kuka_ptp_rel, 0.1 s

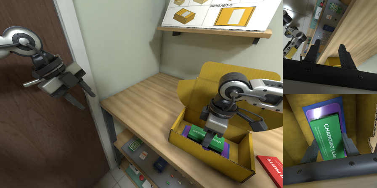R joints 87 61 -88 120 -92 90 4, 379 -236 842, 0 0 -100, -82 58 0, 53. L joints 125 58 -116 108 -62 67 -78, 443 192 959, 15 -38 -91, 83 -46 32, 44. Torso joints 305. Base. Head 0 34. Camera 129 0 1197, 83 0 -56, 0 -100 0

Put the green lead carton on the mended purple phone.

R: PTP_REL {A1 -0.27, A2 -0.13, A3 -0.14, A4 -0.08, A5 -0.32, A6 -0.24, A7 0.07}
R: GRIP(67.3)
L: GRIP(44.6)
